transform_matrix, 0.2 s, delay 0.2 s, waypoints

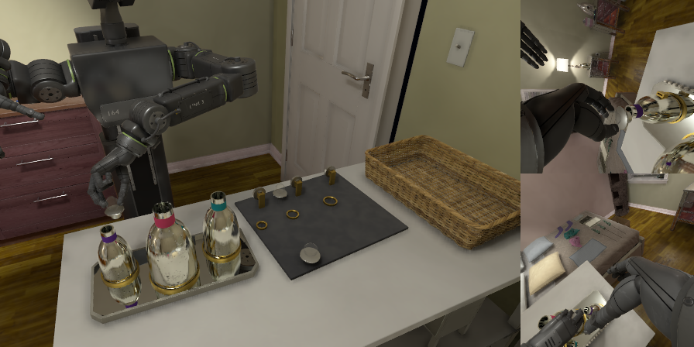R 443 -269 376, 55 57 -61, 44 -82 -37, 81, tips 13 -10 103, 18 89 104, 3 90 105, -11 90 102, -24 88 86. L 535 -144 219, 54 -19 -82, 34 94 0, 19, tips 12 -24 104, 20 -56 105, 5 -55 105, -8 -36 47, -18 -35 43. Base. Camera 1203 -150 673, -73 41 -55, 49 87 0
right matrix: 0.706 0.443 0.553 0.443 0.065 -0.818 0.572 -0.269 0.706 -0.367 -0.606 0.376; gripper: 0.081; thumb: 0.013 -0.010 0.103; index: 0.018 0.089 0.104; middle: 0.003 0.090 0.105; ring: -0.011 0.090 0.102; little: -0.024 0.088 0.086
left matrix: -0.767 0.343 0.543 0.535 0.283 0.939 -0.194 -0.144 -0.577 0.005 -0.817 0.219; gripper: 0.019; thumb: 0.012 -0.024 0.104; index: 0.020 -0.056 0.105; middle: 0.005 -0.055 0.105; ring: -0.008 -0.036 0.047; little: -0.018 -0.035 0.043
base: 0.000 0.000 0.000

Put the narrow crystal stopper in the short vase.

right matrix: 0.705 0.445 0.553 0.443 0.067 -0.818 0.572 -0.268 0.706 -0.366 -0.606 0.376
left matrix: -0.756 0.353 0.551 0.541 0.285 0.936 -0.207 -0.169 -0.588 0.001 -0.809 0.218; gripper: 0.004; thumb: 0.013 -0.038 0.100; index: 0.019 -0.049 0.103; middle: 0.005 -0.047 0.102; ring: -0.009 -0.034 0.048; little: -0.018 -0.034 0.044
base: -0.001 0.000 0.000
